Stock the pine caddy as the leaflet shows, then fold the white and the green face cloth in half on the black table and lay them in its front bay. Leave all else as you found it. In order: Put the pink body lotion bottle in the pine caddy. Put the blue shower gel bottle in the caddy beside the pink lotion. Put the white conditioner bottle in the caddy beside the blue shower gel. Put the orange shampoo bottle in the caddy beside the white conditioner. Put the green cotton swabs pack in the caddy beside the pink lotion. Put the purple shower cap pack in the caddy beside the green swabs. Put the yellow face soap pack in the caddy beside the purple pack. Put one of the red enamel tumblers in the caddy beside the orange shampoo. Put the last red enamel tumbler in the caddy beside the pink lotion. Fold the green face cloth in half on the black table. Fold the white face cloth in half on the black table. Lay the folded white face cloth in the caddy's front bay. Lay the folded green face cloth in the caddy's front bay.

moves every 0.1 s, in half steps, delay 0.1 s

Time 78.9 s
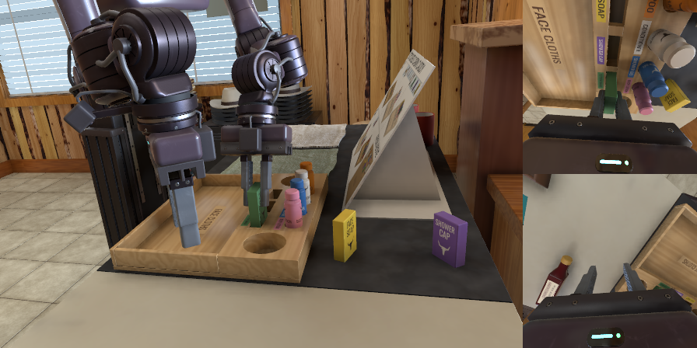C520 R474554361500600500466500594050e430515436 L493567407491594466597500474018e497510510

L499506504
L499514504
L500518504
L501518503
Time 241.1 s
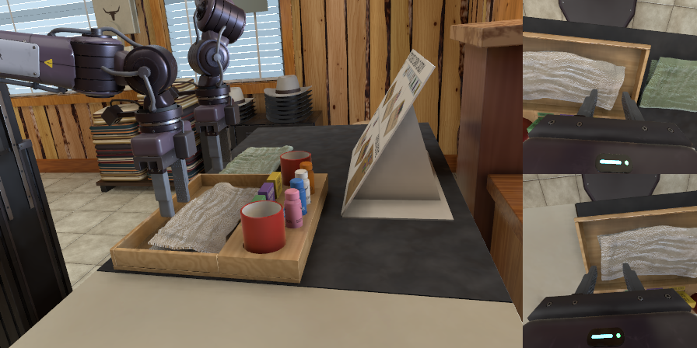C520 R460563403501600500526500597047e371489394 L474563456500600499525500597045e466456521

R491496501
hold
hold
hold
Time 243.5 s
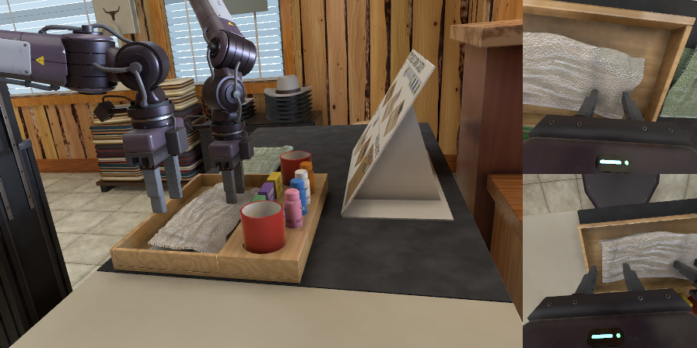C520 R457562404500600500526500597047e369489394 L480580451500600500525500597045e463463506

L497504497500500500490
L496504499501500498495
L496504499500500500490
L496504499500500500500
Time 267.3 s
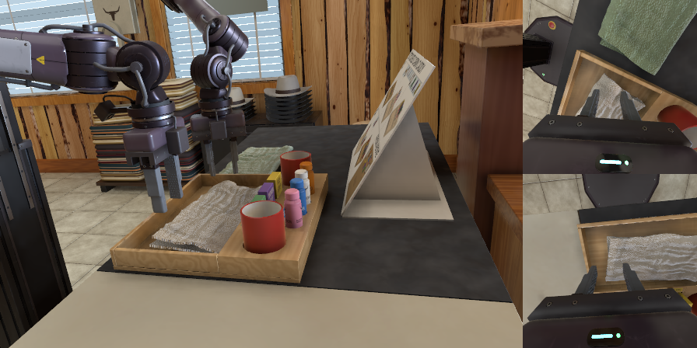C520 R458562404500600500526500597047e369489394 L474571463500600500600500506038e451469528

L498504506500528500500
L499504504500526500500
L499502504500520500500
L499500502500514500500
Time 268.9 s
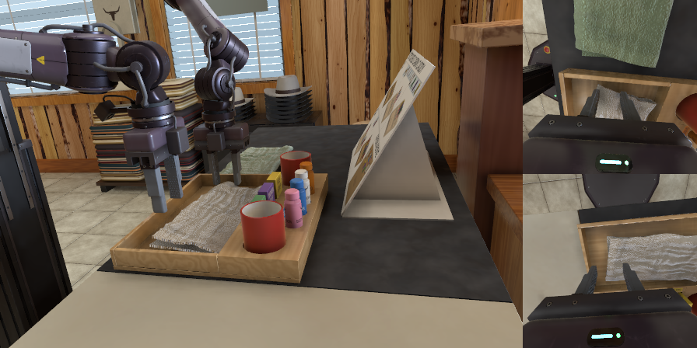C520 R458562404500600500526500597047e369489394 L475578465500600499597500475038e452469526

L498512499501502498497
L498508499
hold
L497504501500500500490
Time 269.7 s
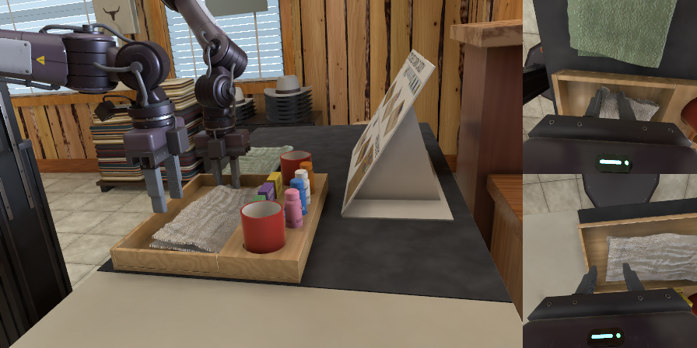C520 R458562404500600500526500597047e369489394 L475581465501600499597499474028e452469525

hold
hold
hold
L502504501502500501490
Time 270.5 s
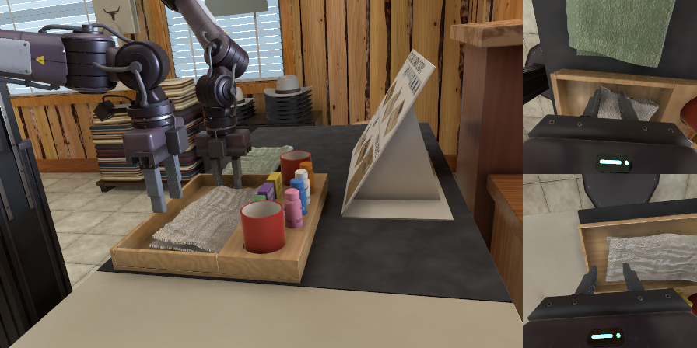C520 R458562404500600500526500597047e369489394 L476581464501600499597499475027e452469524

L499504502502500501490
L497504501501500503491
L499504502502500501491
L499504502502500501495
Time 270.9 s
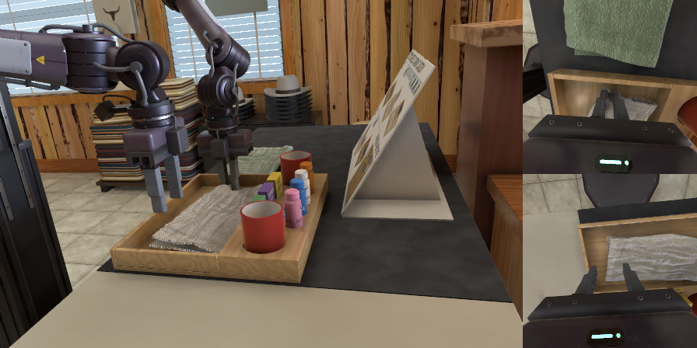C520 R458562404500600500526500597047e369489394 L476581464500600500597500475010e452469524

L499504502500500500495
hold
L499504502
hold
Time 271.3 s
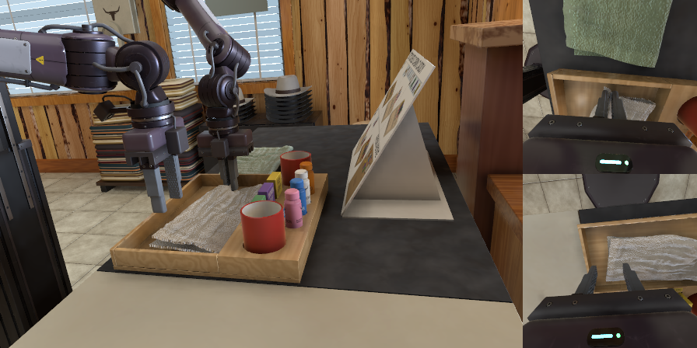C520 R458562404500600500526500597047e369489394 L477581464500600499597500475006e452469524

hold
L501496498
L500488496
L500482494500500500490e512492498
L498476493
L497474490
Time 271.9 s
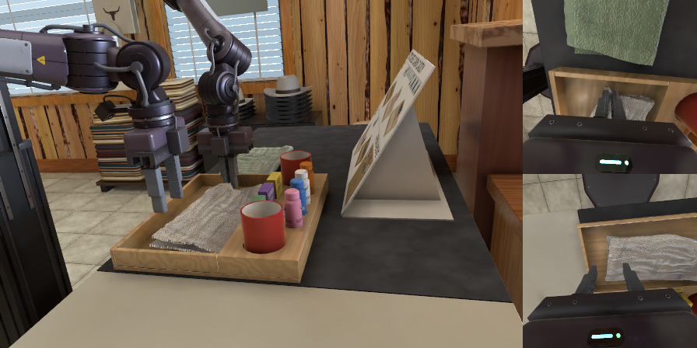C520 R458562404500600500526500597047e369489394 L477579463500600500597500475006e453469524

L497476490
L498476488
L498476484
L497476481
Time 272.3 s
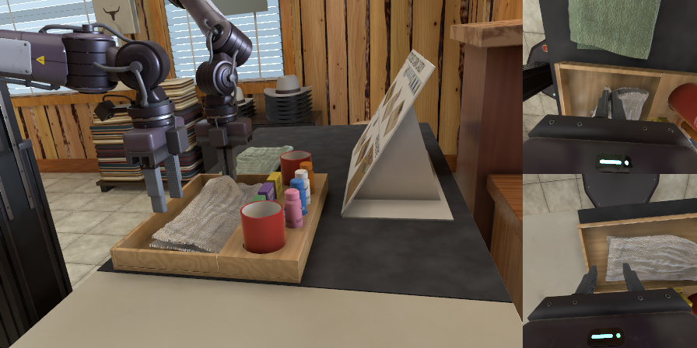C520 R458562404500600500526500597047e369489394 L477573461500600500597500475005e455467524

L497476481
L497478481
L495478481
L496482483
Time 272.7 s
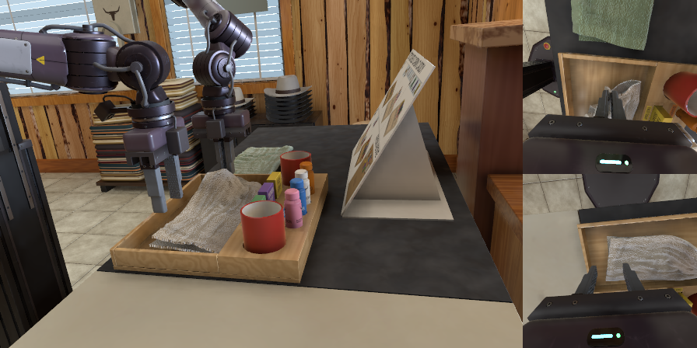C520 R458562404500600500526500597047e369489394 L476568457500600500597500475005e456467523

L496486488
hold
L498496499
hold
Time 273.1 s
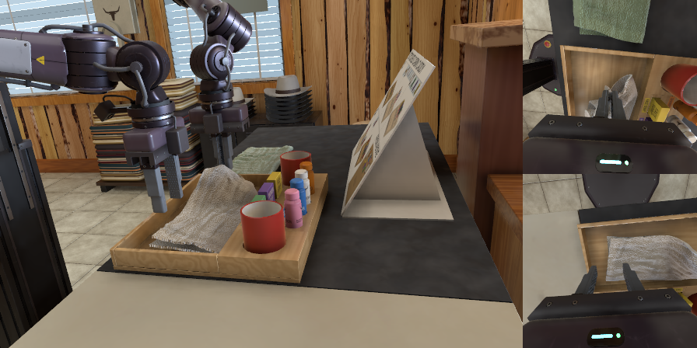C520 R458562404500600500526500597047e369489394 L476566454500600500597500475005e456467522

hold
L497506507
L497514514
L497520518
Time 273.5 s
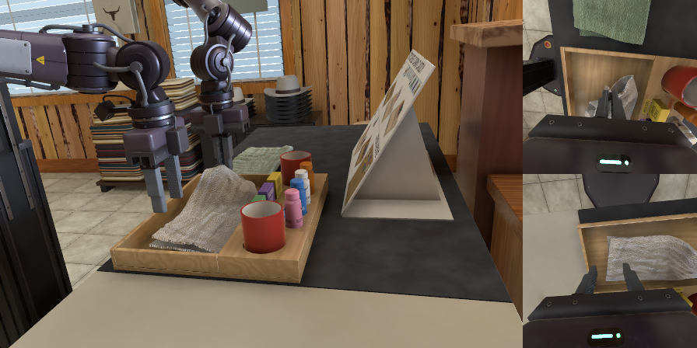C520 R458562404500600500526500597047e369489394 L476567456500600500597500475005e455467523

L499522519
L500522522
L500522522
L498522516
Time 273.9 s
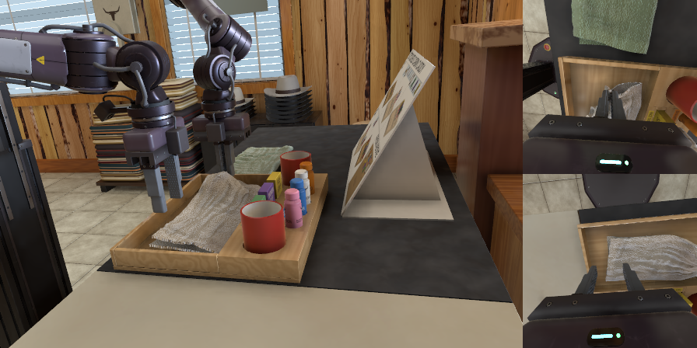C520 R458562404500600500526500597047e369489394 L476572461500600500597500475005e454467524

L497520514
L497520512
L498518510
L497516507
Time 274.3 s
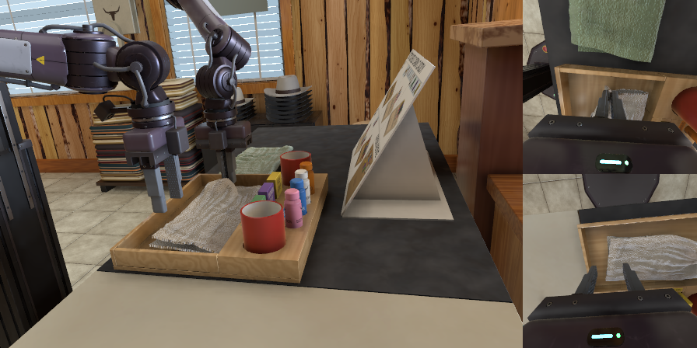C520 R458562404500600500526500597047e369489394 L476577463500600500597500475005e453468525

L498516506
L498516506
L498512506
L497506503
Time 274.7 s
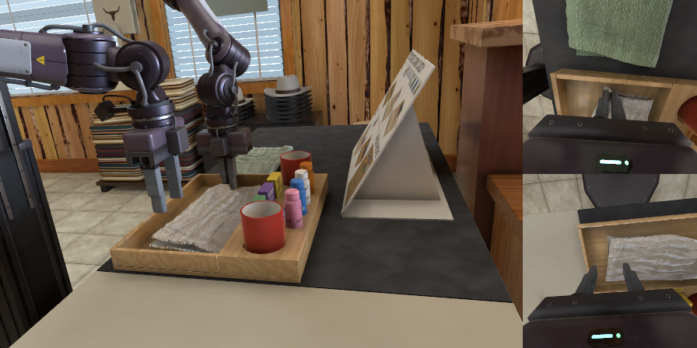C520 R458562404500600500526500597047e369489394 L476580464500600499597500475005e452469524

hold
L497502503502500501500
hold
hold
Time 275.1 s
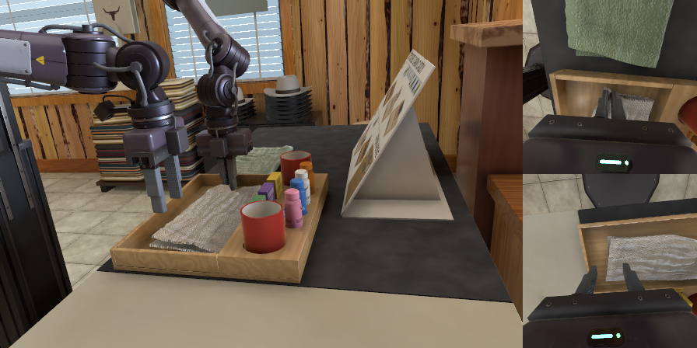C520 R458562404500600500526500597047e369489394 L476580464500600500597500474005e452469524

L497502501500500500510
L497502503500500500505
hold
hold
hold
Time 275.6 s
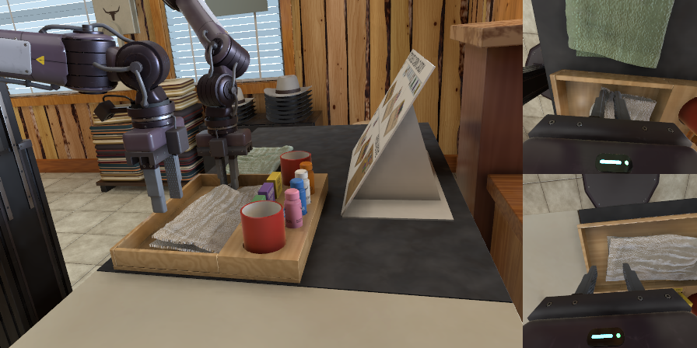C520 R458562404500600500526500597047e369489394 L476581465500600499597499474011e452469524

L497502501
L497502501502500501505
L496502500
L493502502500500500510
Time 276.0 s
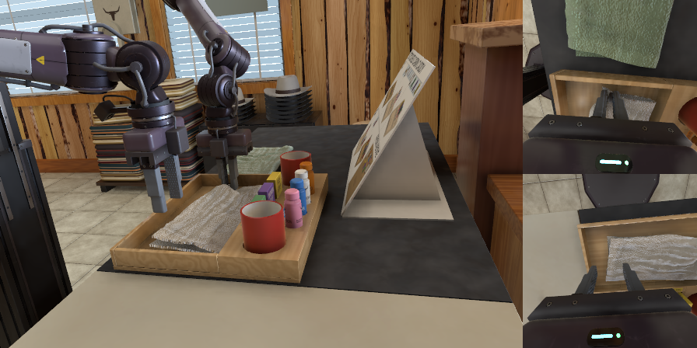C520 R458562404500600500526500597047e369489394 L476581465500600500597500474015e453469524

L490502503
L490502503502500501505
L490502503502500501500
L490502503500500500505
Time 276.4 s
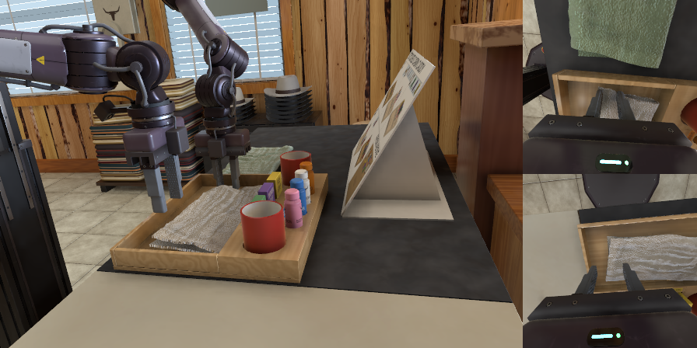C520 R458562404500600500526500597047e369489394 L475581465500600500597500475026e452469525

L488502504
L488502504502500501503
hold
L490502503
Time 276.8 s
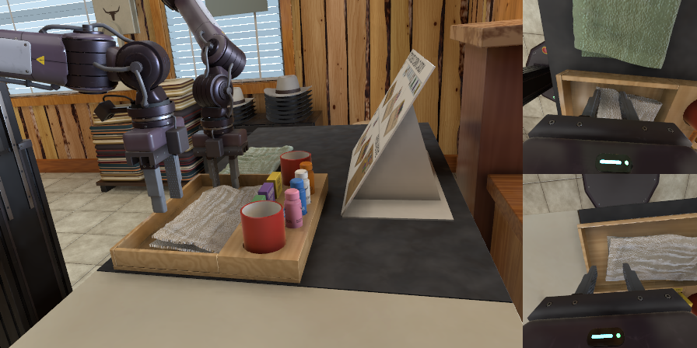C520 R458562404500600500526500597047e369489394 L474581465501600500597499475034e452469526

L490502503
hold
L493502502
hold
hold
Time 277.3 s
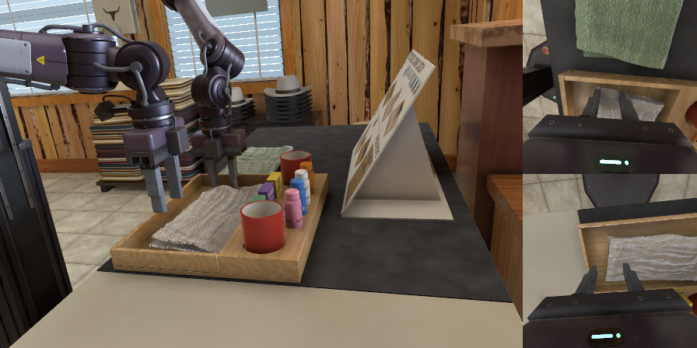C520 R458562404500600500526500597047e369489394 L473581465501600500597499475034e451469526

hold
L495492502
L495482502
L498474499
L499470497500498500500
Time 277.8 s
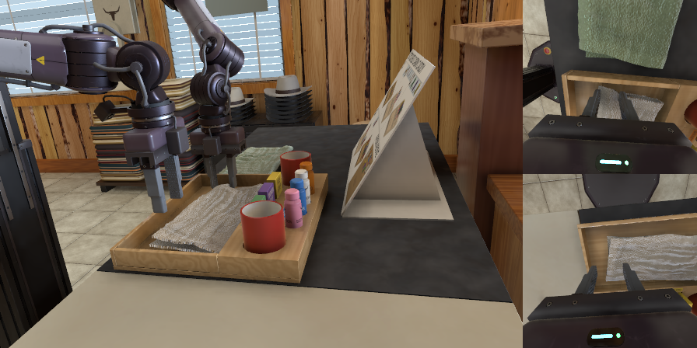C520 R458562404500600500526500597047e369489394 L472578466500600500597500475034e452468528

L498474499500494500500
L499482497500490500500
L497488497500484500500
L497490497500480500503
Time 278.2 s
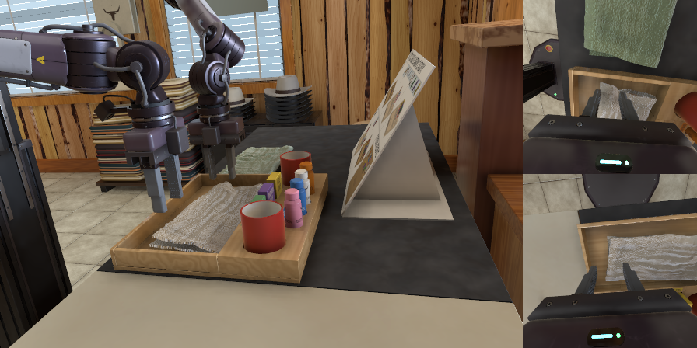C520 R458562404500600500526500597047e369489394 L473574465500600500598500479034e452468529

L499492497500476500500
L500492496500472500500
L498492493500468500500
L498490493500466500500
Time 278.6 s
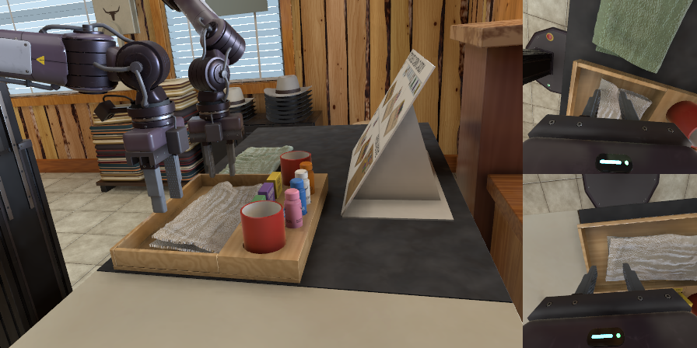C520 R458562404500600500526500597047e369489394 L473572465500600500600500497036e450469529

L498490493500468500500
L497492492500468500500e498504495
L498492493500466500500
L500490494500466500503
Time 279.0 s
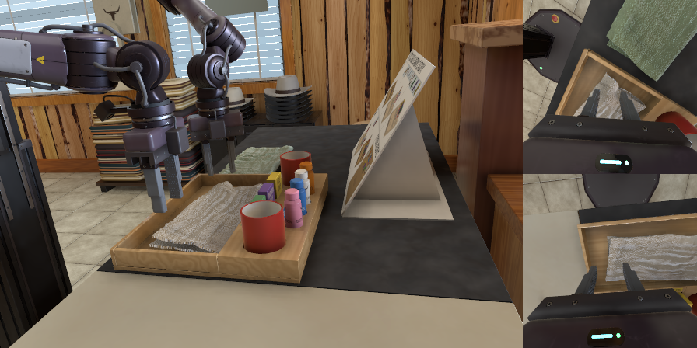C520 R458562404500600500526500597047e369489394 L473570463500600500597500523037e449470529

L498492495500466500500
L498492495500468500504
L500492496500468500500
L498492493500466500504
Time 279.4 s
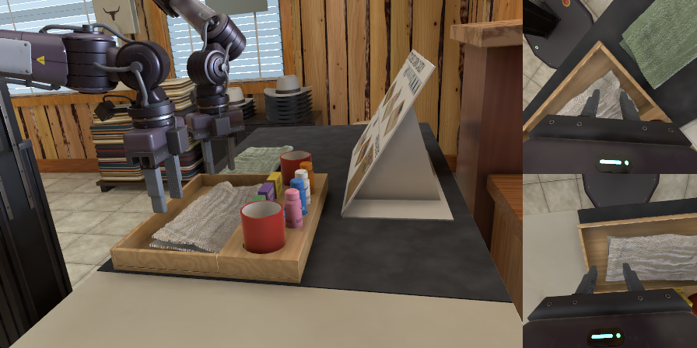C520 R458562404500600500526500597047e369489394 L473569462500600500588500547038e447472528

L498492493500466500500
L498490493501468498500
L498490495500468500500
L498492495500466500500
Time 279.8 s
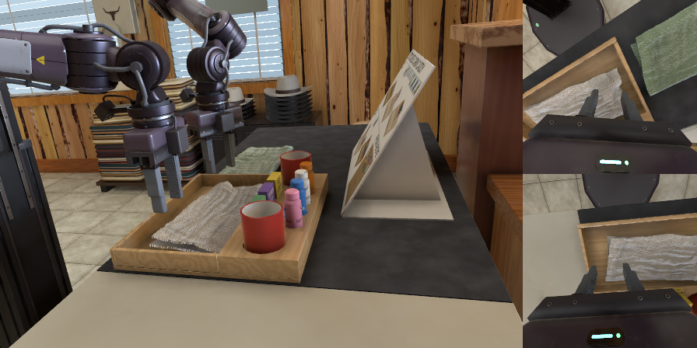C520 R458562404500600500526500597047e369489394 L473567460500600500571500570042e444474527

L500492494500466500503
L498490493500468500500
L498490493500468500500
L498492495500468500500
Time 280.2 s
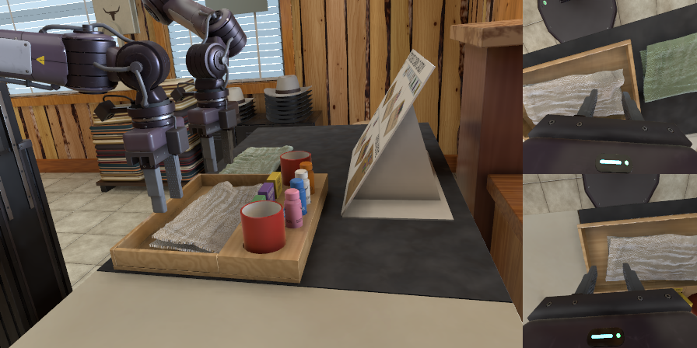C520 R458562404500600500526500597047e369489394 L473565459500600500553500585045e442476526

L497494497500472500500
L500494496501476498500
L500494496501482498500
L499494497500486500500
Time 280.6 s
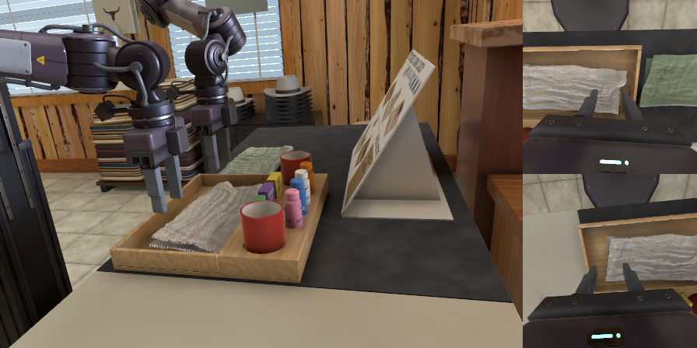C520 R458562404500600500526500597047e369489394 L473564458500600500532500595045e439478525

L498496499500490500500
L498498499500494500500e505498498
hold
hold
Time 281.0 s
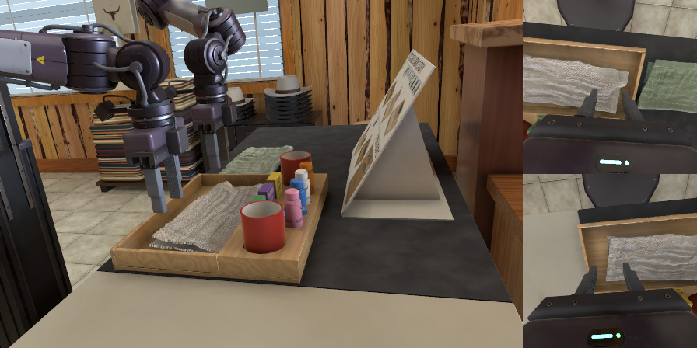C520 R458562404500600500526500597047e369489394 L473563458500600500525500597045e439478525

hold
B500502500
B500509500
B500518500
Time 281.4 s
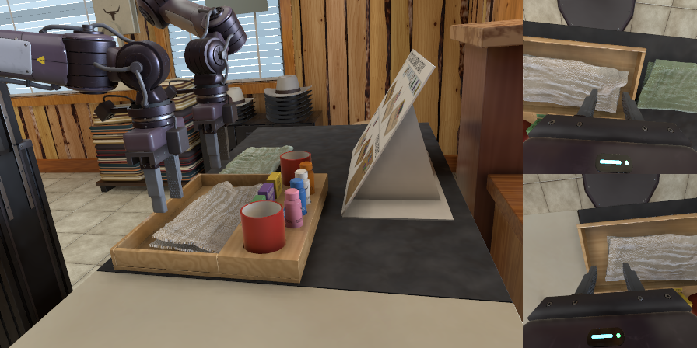C520 R458562404500600500526500597047e369489395 L473563459500600500526500597045e440478526

B500527500
B501535500
B501543499
B500549499
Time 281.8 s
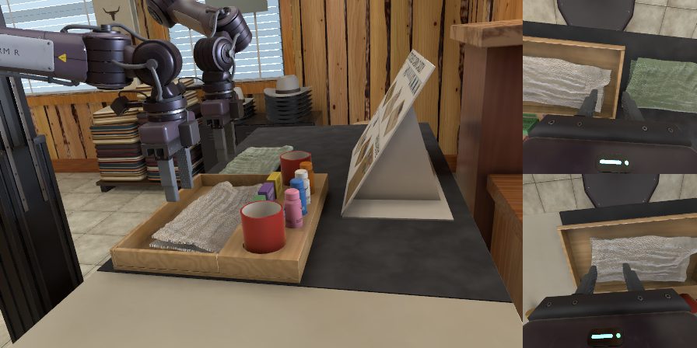C520 R461562417500600500526500597047e372489405 L477563471500600500526500597045e442478536

B500554500
B501557500
B501559499
B501559499
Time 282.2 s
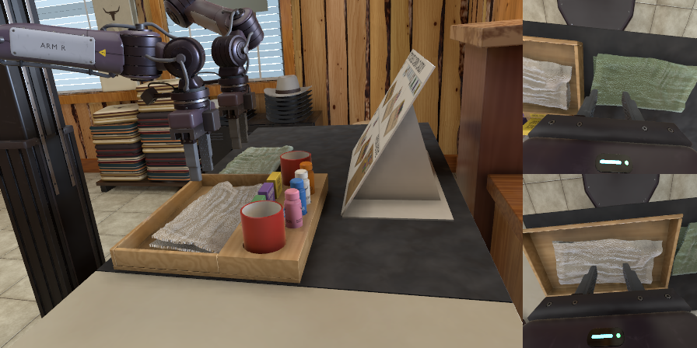C520 R468562440500600500526500597047e378489427 L483563494500600500526500597045e449478558

B500558500
B500556500
B501553499
B501547499
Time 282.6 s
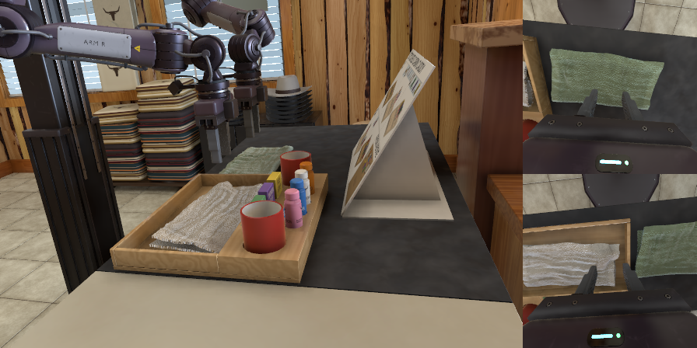C520 R475562468500600500526500597047e386489458 L491563522500600500526500597045e457478589

B500541500
B500533500
B501525500
B500516500
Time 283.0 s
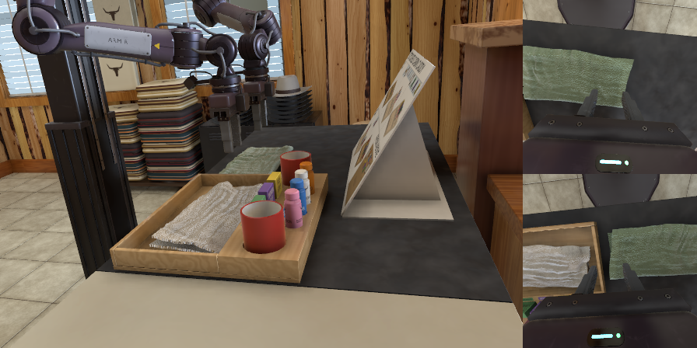C520 R479562482500600500526500597047e390489471 L495563536500600500526500597045e461478601

B500507500
hold
hold
hold
